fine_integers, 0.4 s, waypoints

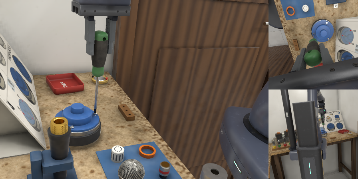R 477 -60 222, 0 0 -100, 83 56 0, 33. Camera 401 496 392, -1 -91 -42, -99 -3 11
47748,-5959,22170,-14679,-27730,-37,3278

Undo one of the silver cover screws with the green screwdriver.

47778,-6022,22678,-20847,-23468,116,2344
